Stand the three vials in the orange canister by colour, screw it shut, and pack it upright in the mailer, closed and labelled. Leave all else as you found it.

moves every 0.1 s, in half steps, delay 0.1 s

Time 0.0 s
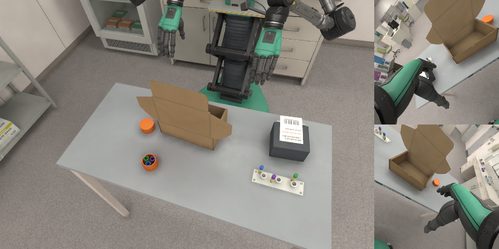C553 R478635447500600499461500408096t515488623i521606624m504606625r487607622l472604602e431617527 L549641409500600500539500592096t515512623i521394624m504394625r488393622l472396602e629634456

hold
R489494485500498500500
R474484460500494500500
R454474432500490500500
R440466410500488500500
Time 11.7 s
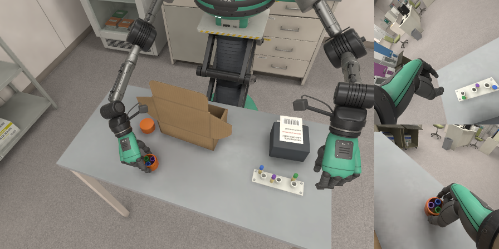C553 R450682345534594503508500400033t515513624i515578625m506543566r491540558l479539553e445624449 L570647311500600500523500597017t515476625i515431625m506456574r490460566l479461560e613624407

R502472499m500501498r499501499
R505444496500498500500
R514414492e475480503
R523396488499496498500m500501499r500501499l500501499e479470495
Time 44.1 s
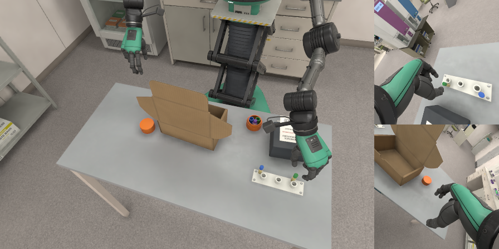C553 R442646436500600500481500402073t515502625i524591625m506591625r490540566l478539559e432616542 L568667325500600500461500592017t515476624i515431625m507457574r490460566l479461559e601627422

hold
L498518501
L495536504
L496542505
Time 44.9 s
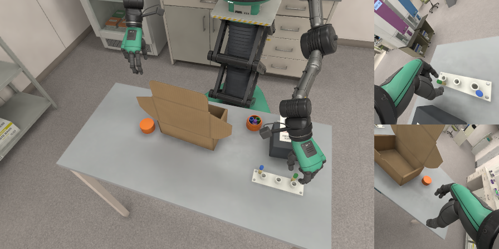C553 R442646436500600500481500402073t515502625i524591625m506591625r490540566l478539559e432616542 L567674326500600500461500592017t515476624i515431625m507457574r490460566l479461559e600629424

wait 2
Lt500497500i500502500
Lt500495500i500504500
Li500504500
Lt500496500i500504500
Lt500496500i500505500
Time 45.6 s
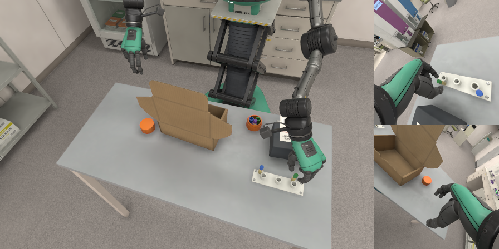C553 R442646436500600500481500402073t515502625i524591625m506591625r490540566l478539559e432616542 L567674326500600500461500592012t515472624i515433625m507457574r490460566l479461559e600629424

hold
Lt500496500i501505500
Lt500496500i501505500
Lt500496500i501505500
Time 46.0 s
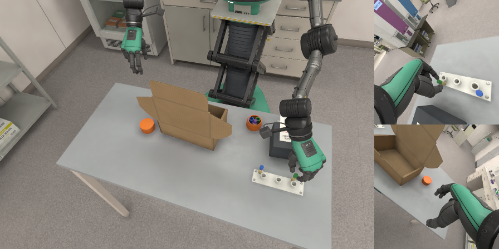C553 R442646436500600500481500402073t515502625i524591625m506591625r490540566l478539559e432616542 L567674326500600500461500592005t515468624i515438625m507457574r490460566l479461559e600629424

Lt499496500i500505500
Lt500498499i500502499
Lt501494498i501506498m500500499r500500499l500500499
Lt502490496i502510496m500500497r500500497l500500497
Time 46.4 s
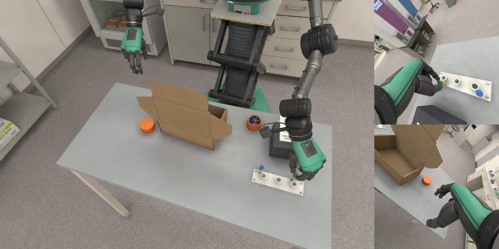C553 R442646436500600500481500402073t515502625i524591625m506591625r490540566l478539559e432616542 L567674326500600500461500592002t515466625i516441626m507457574r490460566l479461559e600629424

Lt501489496i502511496l501500497
Lt501489497m500500497r500500497
Lm500500497r500500497l501499497
Lm500500497
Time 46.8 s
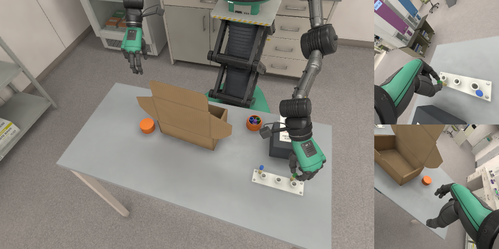C553 R442646436500600500481500402073t515502625i524591625m506591625r490540566l478539559e432616542 L567674326500600500461500592000t516464624i516442625m507456571r490460563l479461557e600629424

Lm500500497r500500497
Lm500500497r500500497l500500498
hold
Lm500500497r500499497l500500498
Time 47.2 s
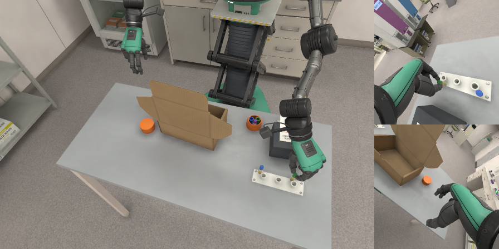C553 R442646436500600500481500402073t515502625i524591625m506591625r490540566l478539559e432616542 L567674326500600500461500592000t516464624i516442625m507456567r490460559l479460553e600629424

hold
L500496500
L500480500m500499498r499499499l500499499e505490494
L497460502e509488491
L487438512
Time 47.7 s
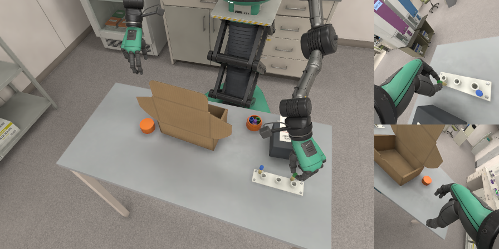C553 R442646436500600500481500402073t515502625i524591625m506591625r490540566l478539559e432616542 L567673326500600500461500592000t516464624i516442625m507456564r490459557l479460552e601629423

L474428529r500498499l500499500
L463422549
L459430566
L461444582
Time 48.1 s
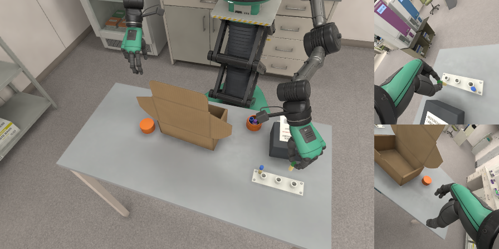C553 R442647436500600500481500402073t515502625i524591625m506591625r490540566l478539559e432616542 L563660331500600499461501592001t516464624i516442625m507455563r490457556l478459551e603628423

L465458592
L473474599
L477486605
L481502607e523530532
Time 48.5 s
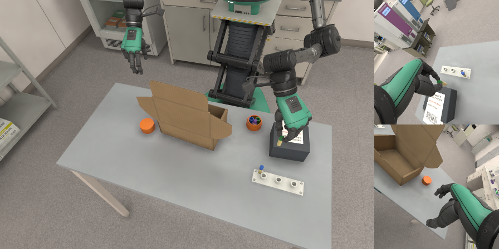C553 R442646436500600500481500402073t515502625i524591625m506591625r490540566l478539559e432616542 L556651348500600499461501592001t516464624i516442625m507455563r490457556l478458551e605633427

L483516606e523532535
L483530603e520534538
L483540599e516536543
L483548589e515532541
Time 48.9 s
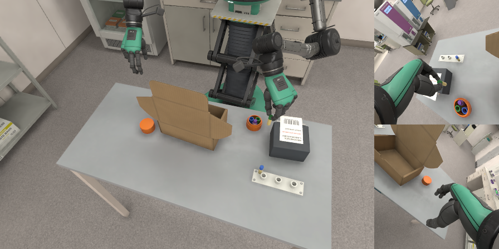C553 R442647436500600500481500402073t515502625i524591625m506591625r490540566l478539559e432617542 L553653369500600499461501592001t516464624i516442625m507455563r490457556l478458551e610639434

L484550573
L490546547
L495534524
L497520507
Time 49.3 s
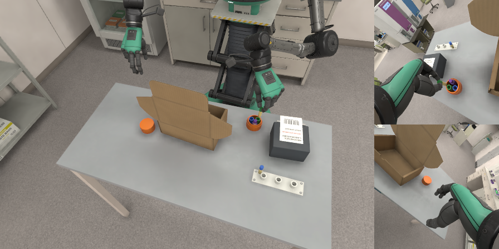C553 R442646436500600500481500402073t515502625i524591625m506591625r490540566l478539559e432617542 L550662384500600499461501592001t516464624i516442625m507455563r490457556l478458551e613645441

hold
hold
hold
L504508499502500503500
L506516498502500506500
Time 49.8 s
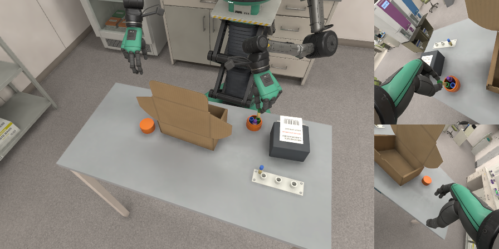C553 R442646436500600500481500402073t515502625i524591625m506591625r490540566l478539559e432617542 L550665385500600500461500592001t516464624i516442625m507455563r490457556l478458551e613646443

L506522498
L502520499
L500514500
hold
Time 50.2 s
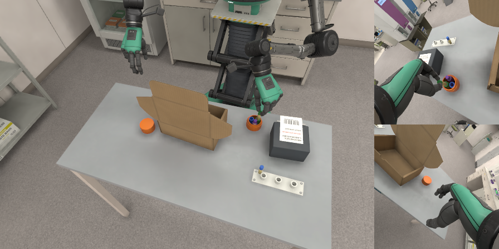C553 R442646436500600500481500402073t515502625i524591625m506591625r490540566l478539559e432617542 L551668384497600501461498592001t516464624i516442625m507455563r490457556l478458551e615647444

hold
hold
L500514500
L500526500
L500530500
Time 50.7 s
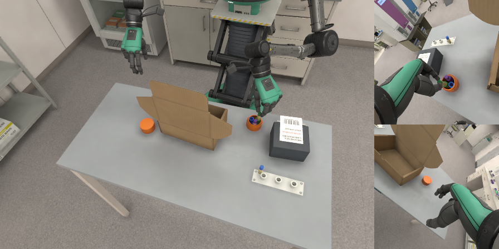C553 R442646436500600500481500402073t515502625i524591625m506591625r490540566l478539559e432617542 L551670384497600500461499592001t516464624i516442625m507455563r490457556l478458551e615647445

L500520500
L500510500
hold
L501502502
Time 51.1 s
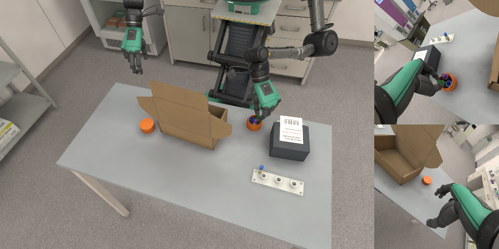C553 R442646436500600500481500402073t515502625i524591625m506591625r490540566l478539559e432617542 L550675384497600501461498592001t516464624i516442625m507455563r490457556l478458551e615648446

hold
hold
Lt501494498i501505498
Lt500499500i500500501
